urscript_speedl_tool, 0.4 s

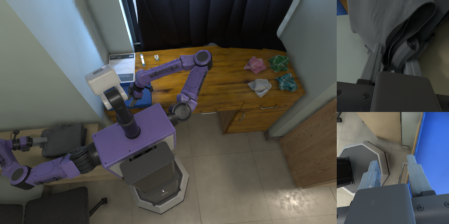R -284 1021 622, -52 82 -25, -44 0 90, 45. L -814 1104 402, 72 61 34, -60 79 -14, 34. Base. Camera 1179, -4 88 47, 100 4 0

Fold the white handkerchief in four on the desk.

speedl(in_tool([0.000, 0.000, 0.000, 0.00, 0.00, 0.00]), a=5) # right
rq_move(134) # right
speedl(in_tool([-0.006, 0.027, -0.053, -0.19, -0.02, 0.06]), a=5) # left
rq_move(163) # left
set_base([0.000, 0.000, 0.000])
